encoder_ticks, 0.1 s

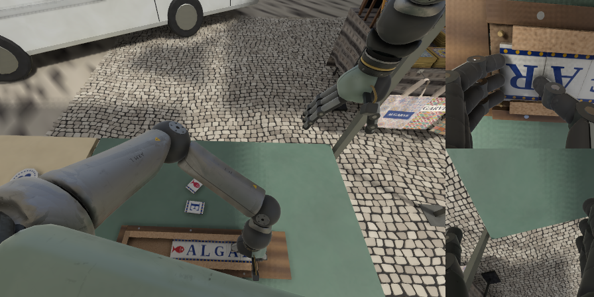R joints 132 28 -123 101 -72 33 68, 532 -176 453, 0 0 -100, 0 100 0, 126, tips 0 -75 145, 23 74 147, 0 74 147, -23 74 147. L joints 64 1 -117 99 -66 -29 109, 278 -37 30, -1 0 -100, -20 98 0, 30, tips 0 24 144, 23 -24 146, 0 -24 146, -23 -24 146. Torso joints 912. Base. Head 14 53. Camera 128 16 810, 58 15 -80, 24 -97 0
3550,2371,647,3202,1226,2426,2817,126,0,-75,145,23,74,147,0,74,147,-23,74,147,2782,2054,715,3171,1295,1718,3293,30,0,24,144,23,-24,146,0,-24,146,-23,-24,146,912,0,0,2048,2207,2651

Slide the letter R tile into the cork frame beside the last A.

3550,2371,647,3203,1226,2426,2817,126,0,-75,145,23,74,147,0,74,147,-23,74,147,2784,2053,717,3174,1290,1720,3297,15,0,18,142,23,-23,145,0,-23,145,-23,-23,145,912,0,0,2048,2205,2651
